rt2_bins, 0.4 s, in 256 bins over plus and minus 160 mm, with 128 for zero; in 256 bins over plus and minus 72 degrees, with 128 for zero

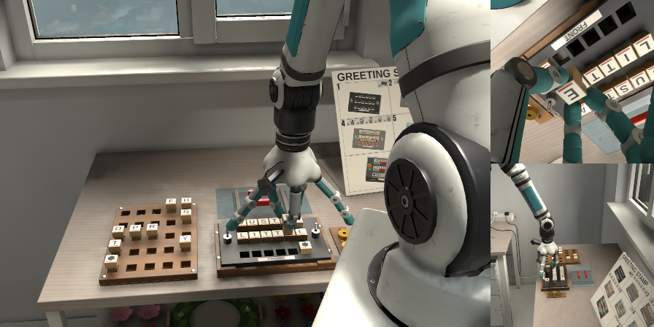R 320 -330 839, 1 0 -100, 48 -87 0, 23, tips 0 -19 146, 109 -36 133, 11 16 146, -11 16 146, -106 -34 134. Base. Camera 99 367 1350, 35 -80 -48, -92 -40 -1

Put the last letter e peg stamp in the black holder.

0 119 128 103 128 128 128 224 128 128 128 128 128 128 128 128 128 128 128 128 128 128 128 128 128 128
